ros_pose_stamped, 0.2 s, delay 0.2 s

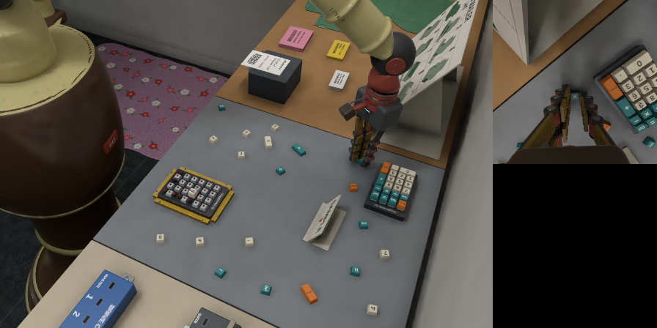R 778 138 25, -1 -1 -100, 69 -72 0, 15. Base. Camera 708 -622 779, -18 65 -74, 96 27 0
pose: {position: {x: 0.7780, y: 0.1384, z: 0.0245}, orientation: {x: 0.927, y: 0.375, z: -0.004, w: 0.001}}
gripper: {position: 0.0149}
base: {forward: 0.0000, left: 0.0000, turn_left: 0.000}

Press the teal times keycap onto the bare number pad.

pose: {position: {x: 0.7754, y: 0.1361, z: 0.0400}, orientation: {x: 0.929, y: 0.371, z: -0.001, w: 0.002}}
gripper: {position: 0.0103}
base: {forward: -0.0001, left: -0.0002, turn_left: 0.000}
